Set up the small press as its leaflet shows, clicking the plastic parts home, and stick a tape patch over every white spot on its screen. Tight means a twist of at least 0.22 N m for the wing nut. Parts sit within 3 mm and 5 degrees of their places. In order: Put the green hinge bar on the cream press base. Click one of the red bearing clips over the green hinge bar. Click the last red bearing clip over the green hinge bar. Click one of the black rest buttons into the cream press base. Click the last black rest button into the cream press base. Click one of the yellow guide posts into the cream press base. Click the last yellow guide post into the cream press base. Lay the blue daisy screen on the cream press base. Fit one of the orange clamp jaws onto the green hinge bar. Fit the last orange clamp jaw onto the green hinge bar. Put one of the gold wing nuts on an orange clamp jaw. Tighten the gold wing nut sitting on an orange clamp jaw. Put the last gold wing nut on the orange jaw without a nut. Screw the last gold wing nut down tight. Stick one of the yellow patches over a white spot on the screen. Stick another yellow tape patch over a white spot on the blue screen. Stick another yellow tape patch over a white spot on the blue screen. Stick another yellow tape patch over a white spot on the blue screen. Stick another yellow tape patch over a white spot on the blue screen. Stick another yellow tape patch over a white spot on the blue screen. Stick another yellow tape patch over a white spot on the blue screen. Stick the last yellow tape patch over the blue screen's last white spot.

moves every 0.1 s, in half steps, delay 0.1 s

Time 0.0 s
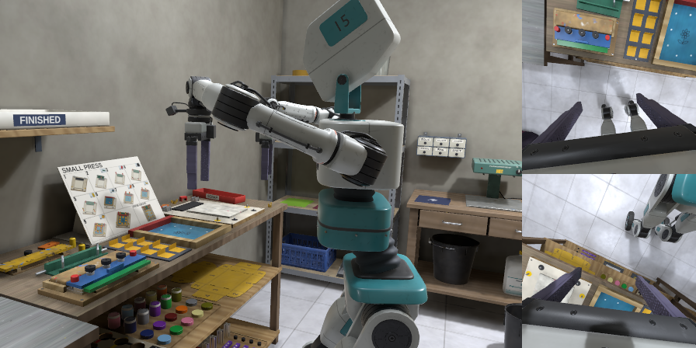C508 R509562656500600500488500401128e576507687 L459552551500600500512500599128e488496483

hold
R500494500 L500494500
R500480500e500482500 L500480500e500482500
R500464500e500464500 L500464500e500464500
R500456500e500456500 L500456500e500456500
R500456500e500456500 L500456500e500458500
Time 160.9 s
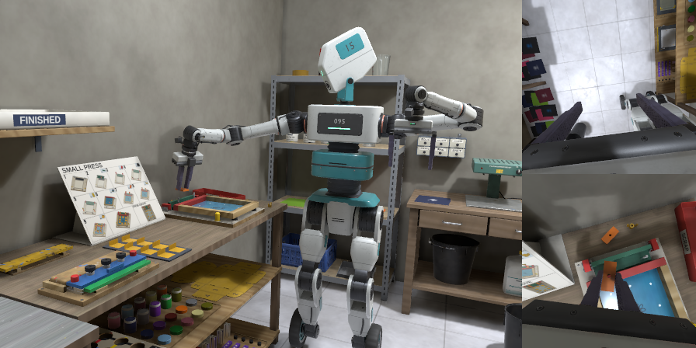C508 R413591733476595521568501573029e469531782 L642548646500600500409500541128e708501675

R477508503503446505500
R481514502503460505500
R489520502504478503500
R496522501502492500500
R500516498500498500500
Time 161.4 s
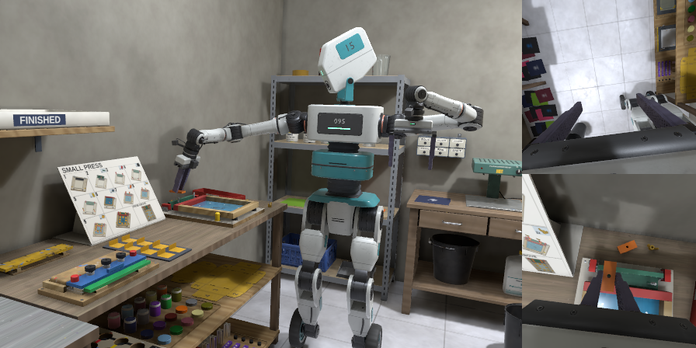C508 R409595734468593515541500591029e470530788 L642548646500600500409500541128e708501675

hold
hold
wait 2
R502502502
R502506500
R504508501
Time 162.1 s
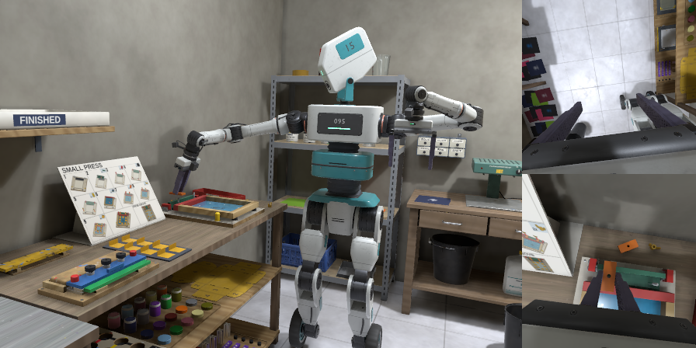C508 R409596734467593514541500591029e470530789 L642548646500600500409500541128e708501675

R504508501502502502500
R504508501
R506510499500502500500
R504510501
R502510500
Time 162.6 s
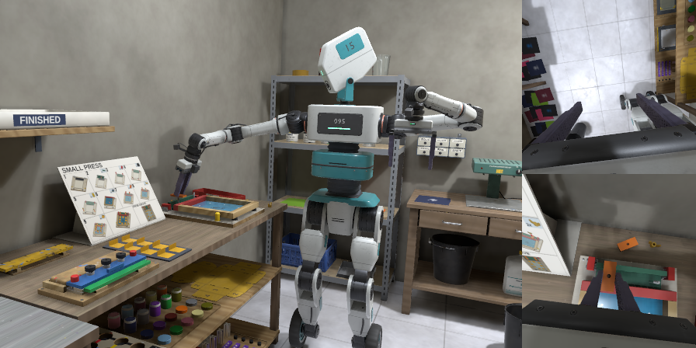C508 R410599734467593515543500590029e470531789 L642548646500600500409500541128e708501675

R500510500
R500510500
R500500500
hold
hold
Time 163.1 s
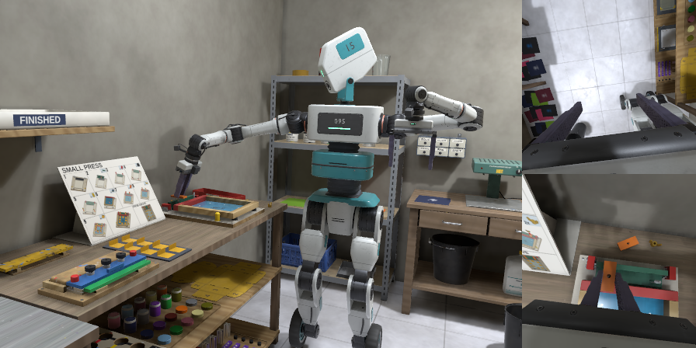C508 R410599734467593515543500590029e470531789 L642548646500600500409500541128e708501675

hold
R500500500
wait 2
R498502500
R496504501
R498504500
R504504499
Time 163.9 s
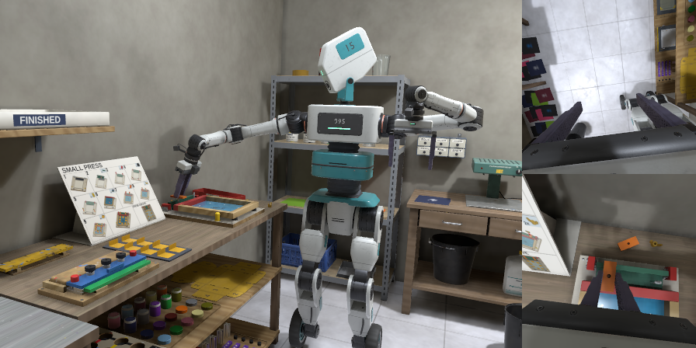C508 R410600734467593515543500590029e470531788 L642548646500600500409500541128e708501675

R506502499
R501500504
R500500502
R496502497
hold
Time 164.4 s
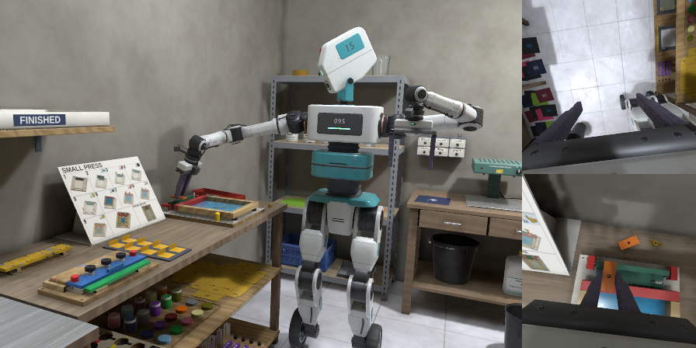C508 R411600734467593515543500590029e470531788 L642548646500600500409500541128e708501675

R500502500
R502502502
hold
hold
hold
R500502500
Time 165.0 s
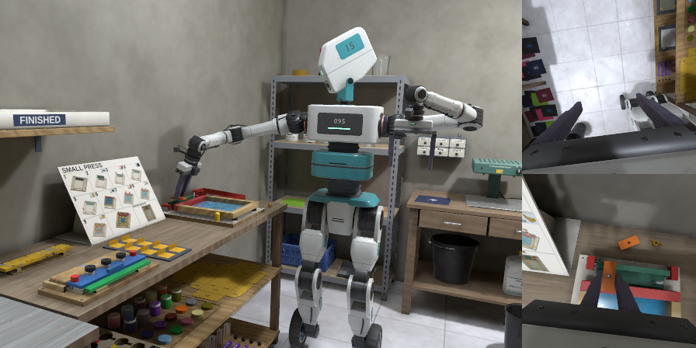C508 R410601734467593515543500590029e470532788 L642548646500600500409500541128e708501675

R500506500
R500510500
R500510500
R500508500
R500508500
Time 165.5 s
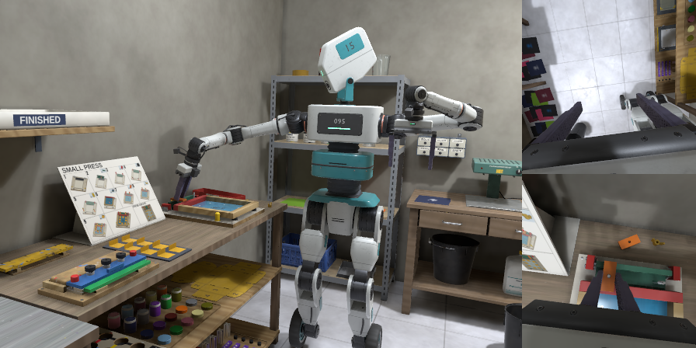C508 R410603734467593515543500590029e470532788 L642548646500600500409500541128e708501675

R500508500
R500510500
R500510500
R500512500
R500502500
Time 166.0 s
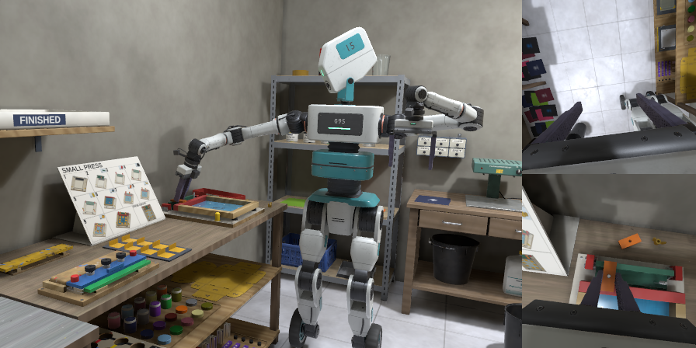C508 R410604734467593515543500590029e470533788 L642548646500600500409500541128e708501675

hold
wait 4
R500502500500500500513
hold
hold
hold
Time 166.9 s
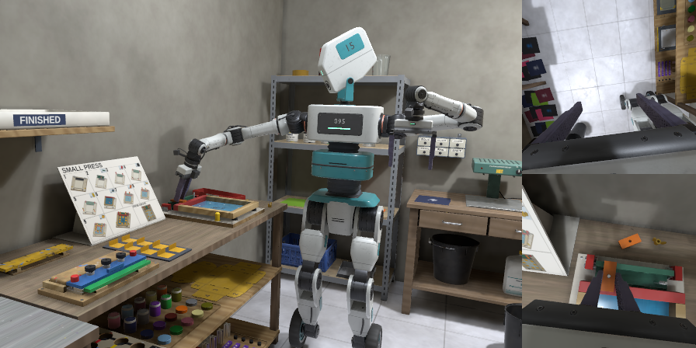C508 R410604734467593515543500590030e470533788 L642548646500600500409500541128e708501675

hold
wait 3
R500498500
R500494498
R502490498
R506480499
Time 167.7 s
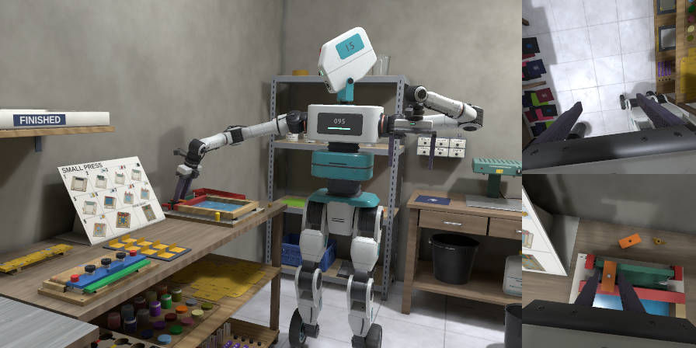C508 R410604734467593515543500590042e470533788 L642548646500600500409500541128e708501675

R505470503500496500540
R490472518498486500540
R472484537498476498540
R456496558500466498540
R442500576500456498519
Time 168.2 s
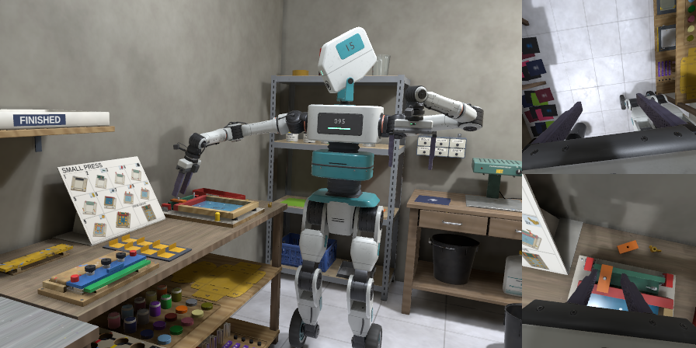C508 R407598739466593510530500596078e470525797 L642548646500600500409500541128e708501675

R437502579498454498500
R440506574498456500500
R454528556500466502500
R470550537502478502500
R486552518502488502500
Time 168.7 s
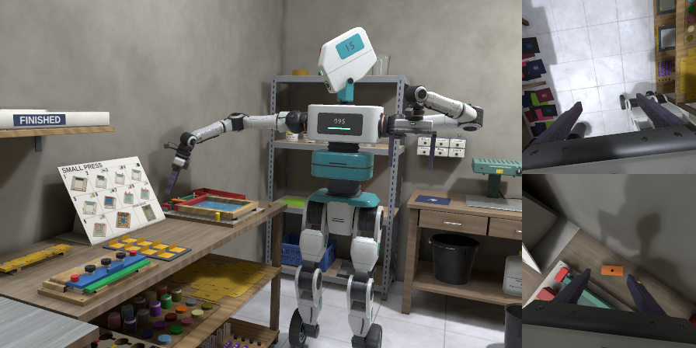C508 R392602758465593497493501600086e472517805 L642548646500600500409500541128e708501675

R495538505
R500520502
hold
hold
hold
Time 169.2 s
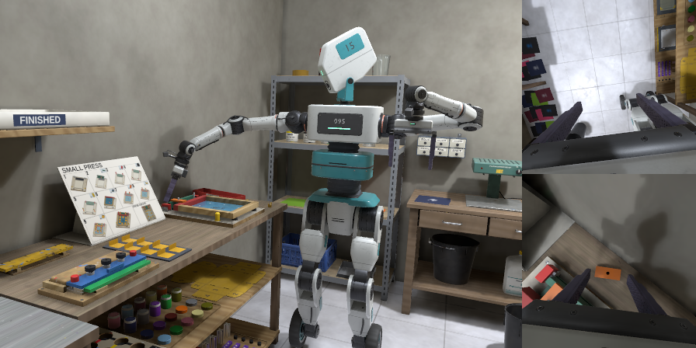C508 R391610760464593496489500599086e472520804 L642548646500600500409500541128e708501675

R496510497
R493522496
R491530496
R489532496
R490524498500502500500
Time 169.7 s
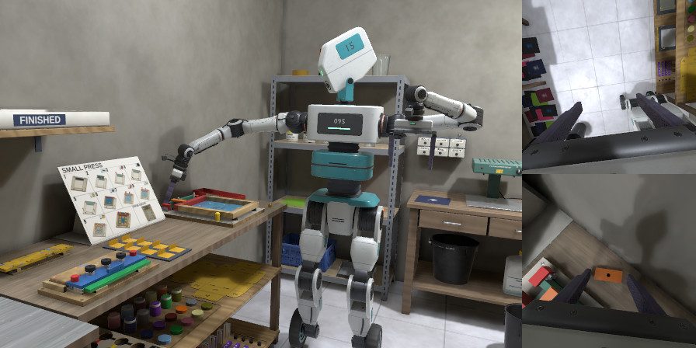C508 R389616759464593496489500599086e471526801 L642548646500600500409500541128e708501675

R494512499500502500460
R498506500500500500460
R498506500500500500460
hold
hold
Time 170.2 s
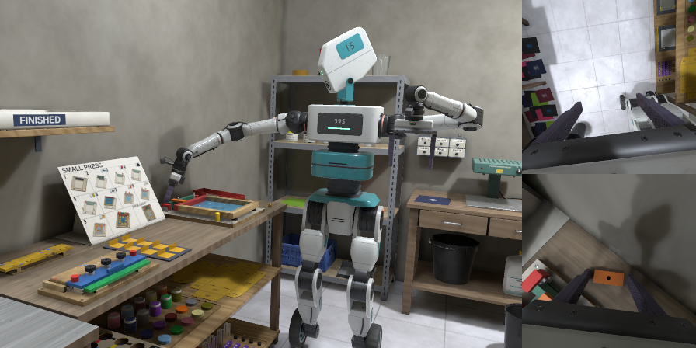C508 R388618759464593496490500600070e471528799 L642548646500600500409500541128e708501675

R500500500500500500460
R500500500500500500490
R500500500500500500490
R500500500500500500490
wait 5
R505484503500496500500
R510466510500490498500
R514454521501476496500
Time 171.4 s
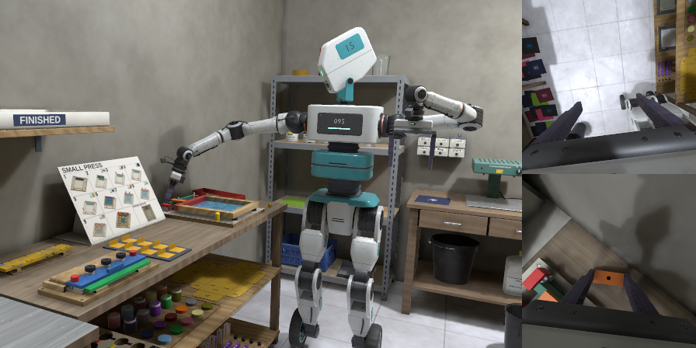C508 R389614760465593496487500599069e471524802 L642548646500600500409500541128e708501675

R518448530501460494500
R535442530501446494500
R555440519501438494500
R579446504501434496500
R596454491498432498500e534422542
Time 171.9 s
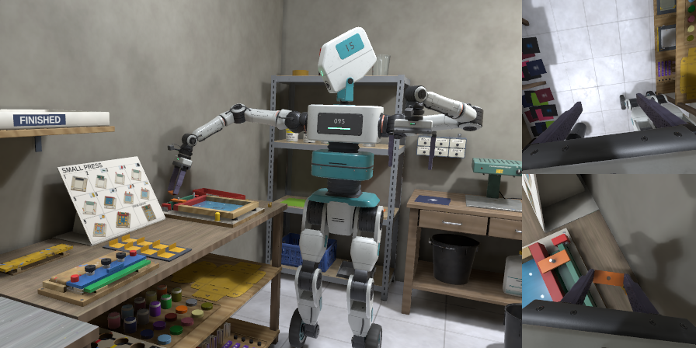C508 R402599765474595481439499579069e476499812 L642548646500600500409500541128e708501675

R595462487496438499500
R584470487494446501500
R566484489496458501500
R545496491498470502500
R526512495498482500500
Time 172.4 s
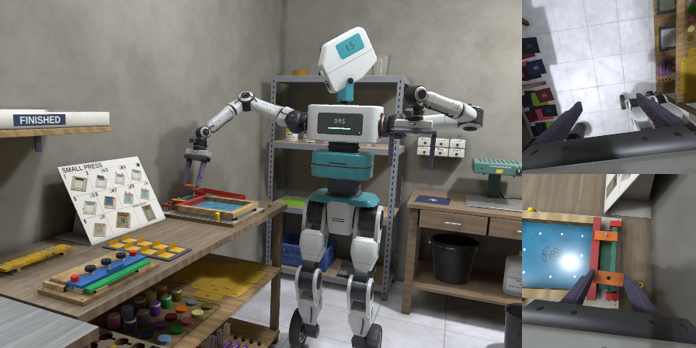C508 R422592762484593468410500544069e484489821 L642548646500600500409500541128e708501675

R511520498498492500500
R502516498
hold
hold
hold
R500500500
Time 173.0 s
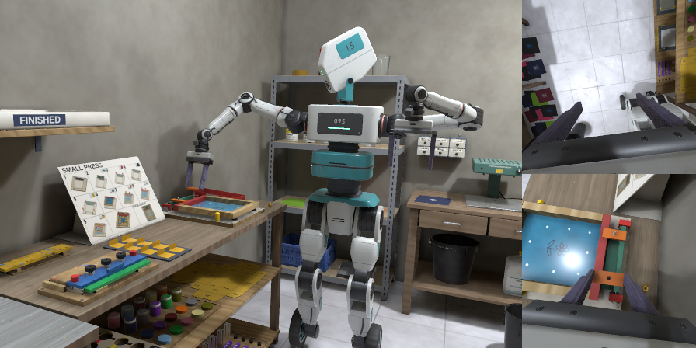C508 R423595762485593467409500541069e483491822 L642548646500600500409500541128e708501675

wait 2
R500502500
R500506500
R500508502
R500508502
R500508500500502500500
R500508500
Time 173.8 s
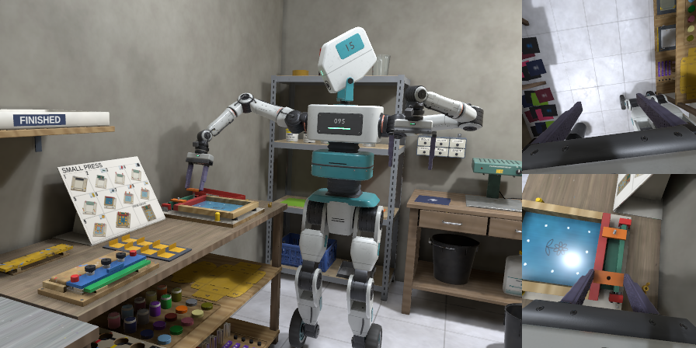C508 R423597762485593467409500541069e483491821 L642548646500600500409500541128e708501675

R500508502
R498508502
R498510498
R500512498
R500512500
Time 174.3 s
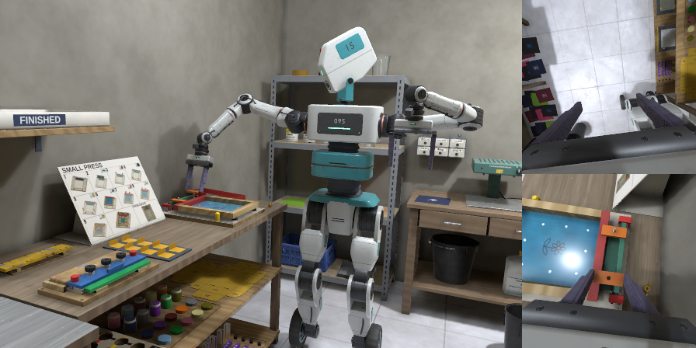C508 R423600762485593467409500542069e482493820 L642548646500600500409500541128e708501675

R500510502
R502510500
R500510500
R500510500
R500510500
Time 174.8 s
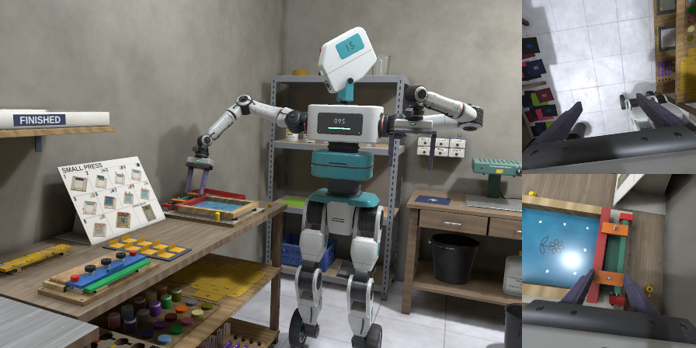C508 R423603762485593467409500542069e481494820 L642548646500600500409500541128e708501675

R500510500
R500512500
R502512500
R500500500500500500500
hold
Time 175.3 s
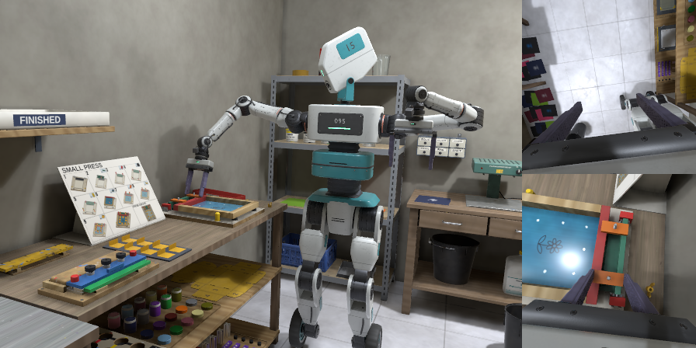C508 R423604762485593467409500542069e481495820 L642548646500600500409500541128e708501675

hold
hold
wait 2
R500502500500500500513
hold
hold
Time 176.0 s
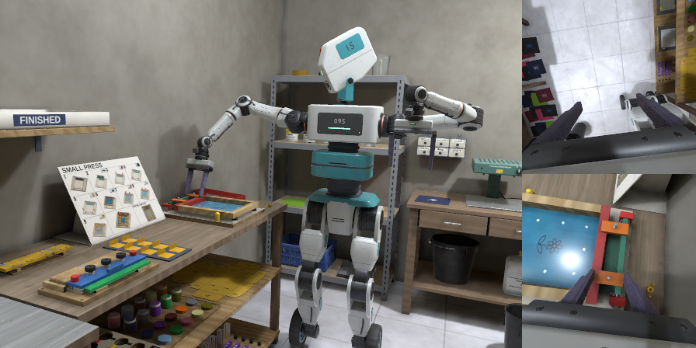C508 R423604762485593467409500542081e481495820 L642548646500600500409500541128e708501675

hold
hold
R500498500
R502496500
R502494502
R502488502
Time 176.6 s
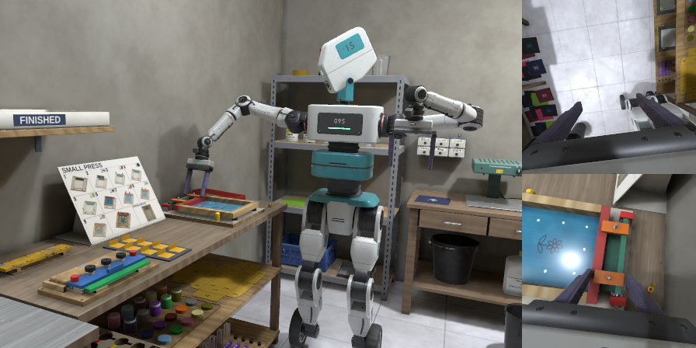C508 R423604763484593467409500542082e481494820 L642548646500600500409500541128e708501675

R503474505
R503460507
R502452509
R502456511502502498460
R493482515506506499460
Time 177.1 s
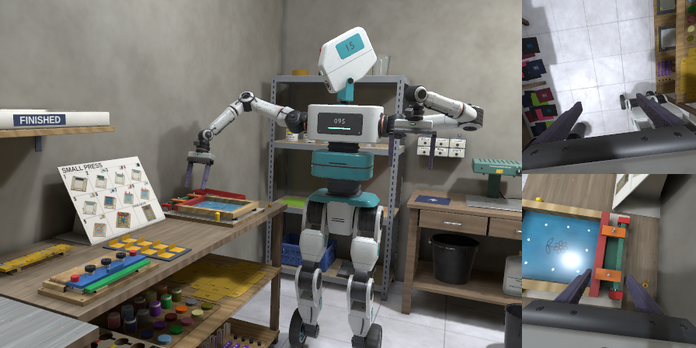C508 R424593765484593468410500543082e485488822 L642548646500600500409500541128e708501675

R479506522510510500460
R455514530514516501500
R433512539520522502500
R415512548525528505475
R412520552525528507500
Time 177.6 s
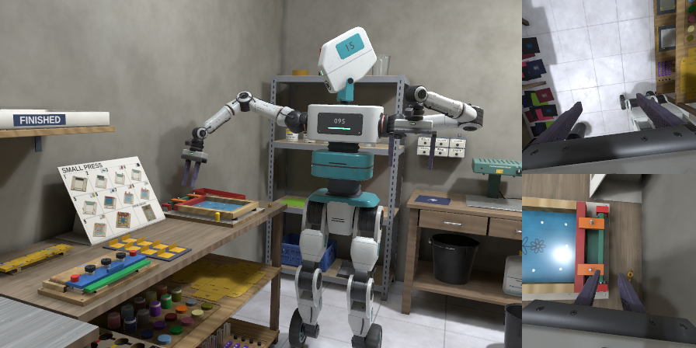C508 R409596774479597486419490557042e479492815 L642548646500600500409500541128e708501675

R432540541519522506500
R458556526513514505500
R479550512507506506500
R493534503
R498514500
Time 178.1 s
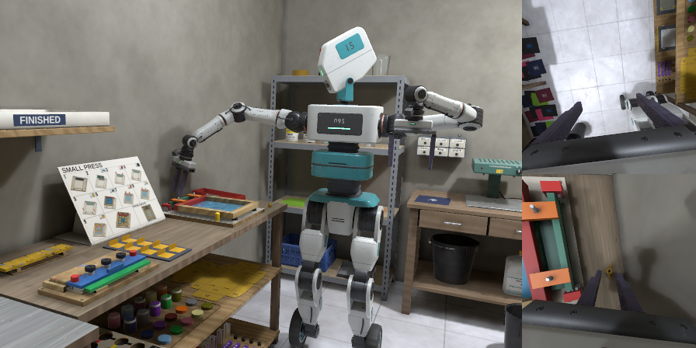C508 R399607780475597499426481565036e474504810 L642548646500600500409500541128e708501675

R500504500500500500500
hold
hold
R494512499
R490524500500502502500
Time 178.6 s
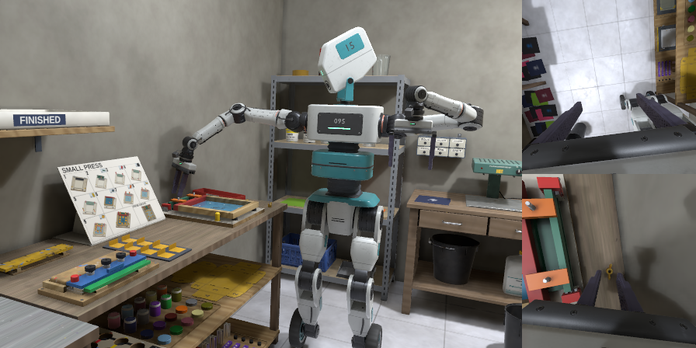C508 R398609780475597500426481565036e474506810 L642548646500600500409500541128e708501675

R490534498
R490534500
R492524500
R494514499500500500464
R496508499
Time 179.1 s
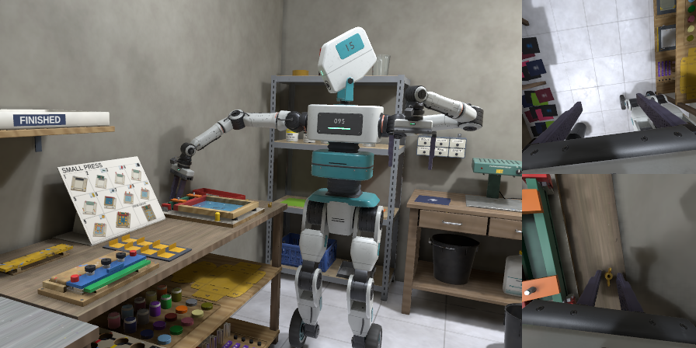C508 R396616780474597500427481566036e473514808 L642548646500600500409500541128e708501675

R498506500
R500504500
hold
hold
hold
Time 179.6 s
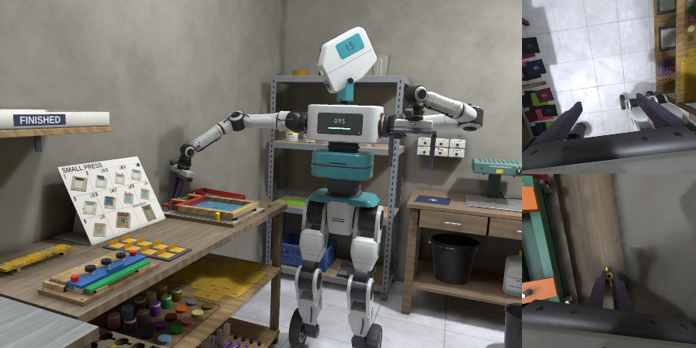C508 R396617780474597500427481566016e473515808 L642548646500600500409500541128e708501675

hold
hold
R504482499498500500500
R511462494
R532444482497498495500
R553434468494496491500
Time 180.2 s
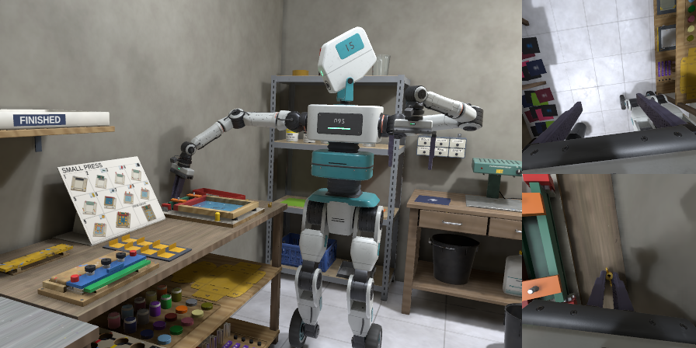C508 R398611779475597498427482566016e474506810 L642548646500600500409500541128e708501675

R568428459490496488500
R577428452490496488500e524434521
R575434452490496488500
R566444456490498488500
R550470467492498490500
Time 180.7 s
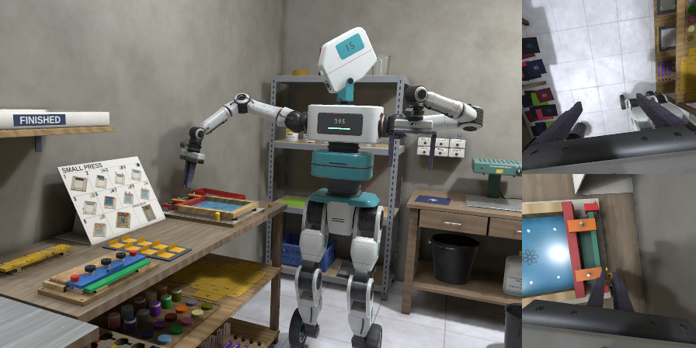C508 R417593767484598490423494564016e480488815 L642548646500600500409500541128e708501675

R535498477495498493500
R519518488497498495500
R507524495
R502518498
hold
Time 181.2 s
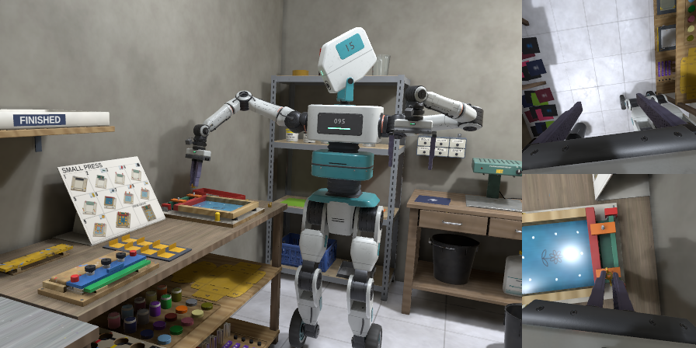C508 R423594763489598486422500563016e480489815 L642548646500600500409500541128e708501675

hold
hold
hold
R498510500505536503500
R500518502511568506500
R500516500507552504500
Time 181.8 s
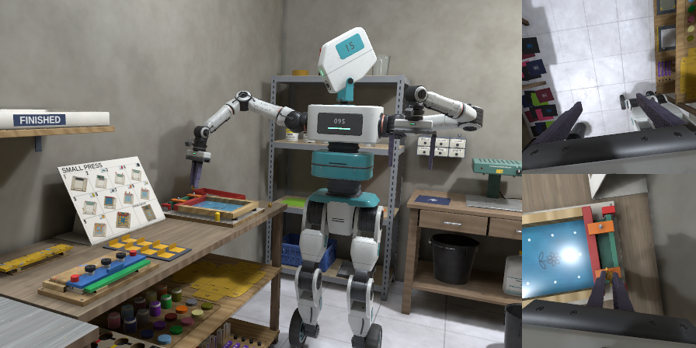C508 R423595763486598489430498572016e479489813 L642548646500600500409500541128e708501675

R500510500502520502500
R500510500
R500508500
R502504500
R504502503
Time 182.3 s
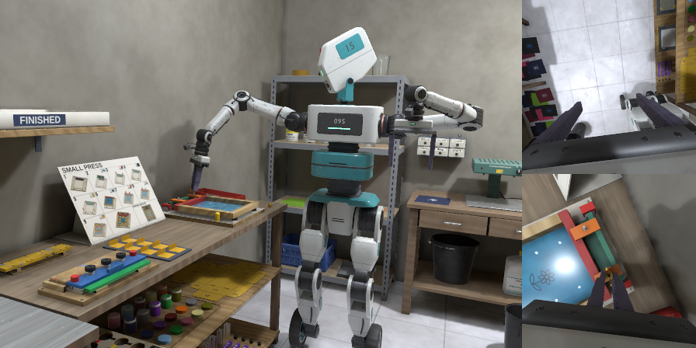C508 R423599763482598496449494586016e478489810 L642548646500600500409500541128e708501675

R503502505
R499504504
R498504500
R500504498
R500508500
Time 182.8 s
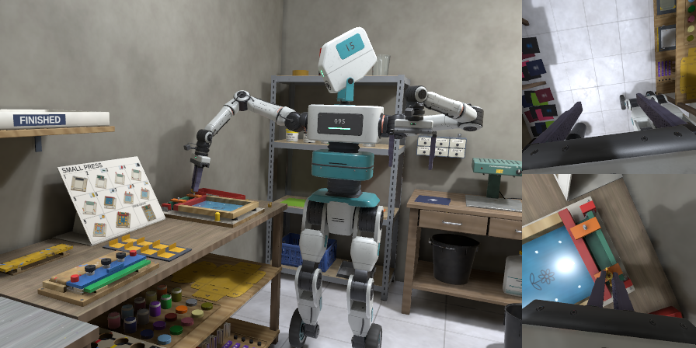C508 R424599763483598496449494586016e478489810 L642548646500600500409500541128e708501675

R498512500
R500510502
hold
hold
R498506502502530498500
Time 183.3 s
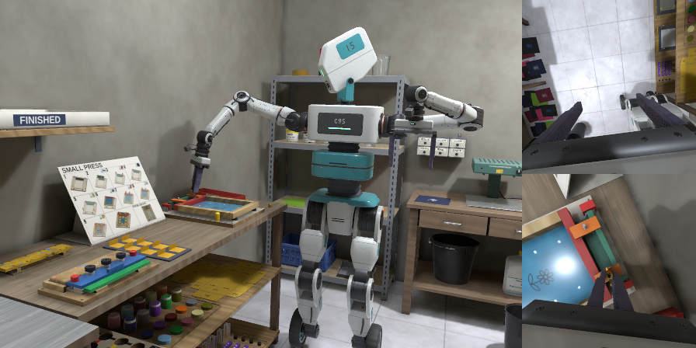C508 R424600763482598496449495586016e477489810 L642548646500600500409500541128e708501675

R498506502502560500500
R500506502500568500500
R500506502500568500500
R500506502502568500500
R500506502502564500528e491528496
